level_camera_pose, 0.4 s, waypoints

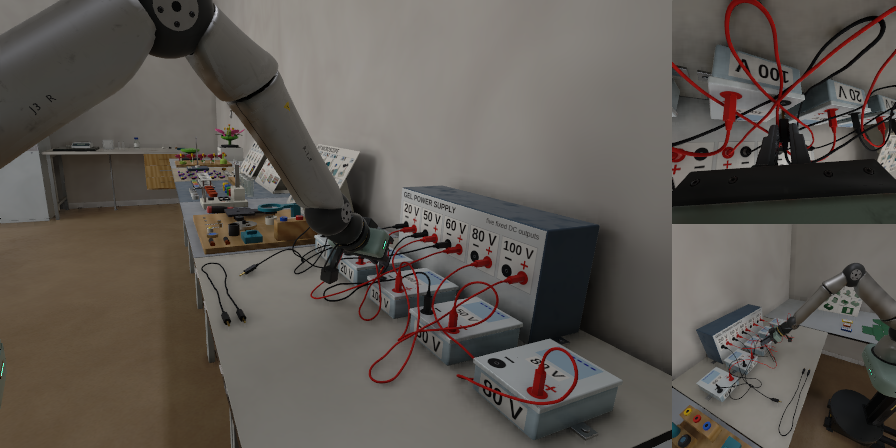R 98 279 792, 48 59 65, -81 3 58, 13. Base. Camera 375, 1 25 97, 100 -3 0
R525570448548559565419503558013 B500500500

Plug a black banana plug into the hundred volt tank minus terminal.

R524571448548559565418503558000
